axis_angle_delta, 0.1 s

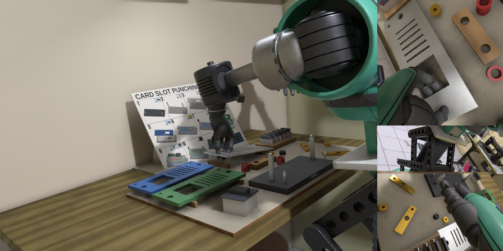R 476 -389 1004, -1 0 -100, -65 76 1, 30, tips 56 104 74, 27 143 97, 5 153 102, -18 142 101, -40 123 85. L 535 -26 853, -4 55 -83, -5 83 55, 8, tips 17 -40 120, 24 -66 125, 6 -60 123, -10 -42 56, -22 -42 51. Base. Camera -255 831 1178, 72 -67 -18, -69 -72 -9

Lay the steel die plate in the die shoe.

right position: 0.0 0.0 0.0; gripper: 3.0; thumb: 0.0 0.0 0.0; index: 0.0 0.0 0.0; ring: 0.0 0.3 -0.4; little: 0.1 0.0 0.0
left position: 0.0 0.2 -0.3; rotation: -1.00 -0.03 -0.02 1.2; gripper: 3.1; thumb: -0.2 1.9 0.5; index: 0.0 -0.4 0.1; middle: 0.1 -1.0 0.3; ring: 0.0 0.2 0.7; little: 0.1 0.2 0.6
base: 0.0 0.0 0.0
